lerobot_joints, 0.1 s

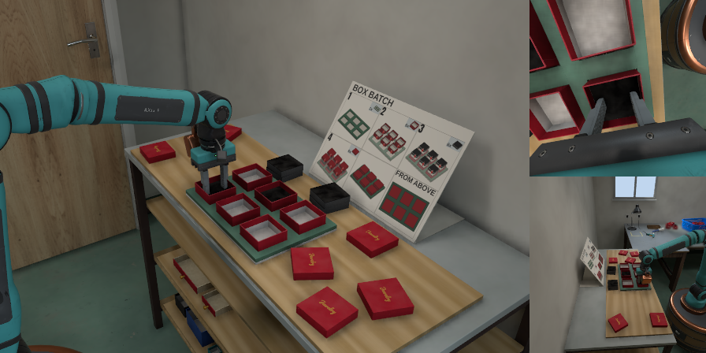R joints -23 4 105 0 71 -81, 633 241 52, 0 0 -100, -97 -23 0, 44. Camera 348 -932 780, 30 81 -50, 94 -34 0
{"j1.pos": -22.9, "j2.pos": 3.7, "j3.pos": 104.9, "j4.pos": -0.1, "j5.pos": 71.2, "j6.pos": -80.5, "grip.pos": 40}

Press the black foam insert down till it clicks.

{"j1.pos": -22.9, "j2.pos": 3.8, "j3.pos": 104.8, "j4.pos": -0.1, "j5.pos": 71.4, "j6.pos": -80.5, "grip.pos": 40}
